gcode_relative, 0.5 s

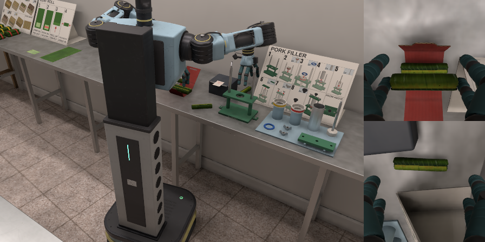R 510 -361 867, -5 -14 -99, 95 -32 0, 112, tips 19 -66 131, 19 66 131, -19 66 131, -19 -66 131. L 356 -14 867, 0 0 -100, 21 98 0, 93, tips 19 55 131, 19 -54 131, -19 -55 131, -19 54 131. Base. Camera -1089 -599 1639, 78 30 -55, 36 -93 0

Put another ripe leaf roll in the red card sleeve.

T2 G91 G1 X-8.5 Y2.4 Z-58.5 A-0.3 B0.5 C-0.5 S93.2
